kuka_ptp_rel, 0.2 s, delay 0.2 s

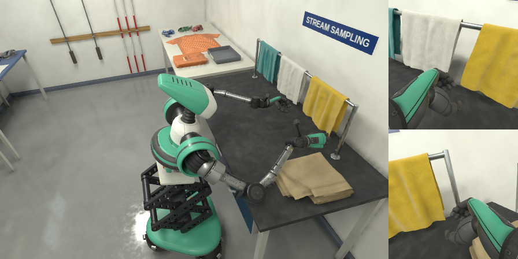R joints 67 32 -39 86 16 -43 92, 781 -153 947, 63 57 -52, 77 -57 30, 38, tips 15 20 124, 21 73 126, 4 73 126, -13 74 122, -28 75 109. L joints 100 45 -89 90 14 -43 134, 772 146 942, 66 -53 -53, -73 -62 -29, 38, tips 15 -20 124, 21 -73 125, 4 -73 125, -13 -74 122, -28 -76 109. Torso joints 141. Base. Camera -64 -970 1830, 15 77 -62, 97 -24 -7

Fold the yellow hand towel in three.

R: PTP_REL {A1 -1.34, A2 -2.02, A3 1.04, A4 -0.80, A5 -4.37, A6 -0.13, A7 3.07}
R: GRIP(37.2)
L: PTP_REL {A1 -1.59, A2 -0.65, A3 0.62, A4 -1.68, A5 -3.24, A6 1.14, A7 3.40}
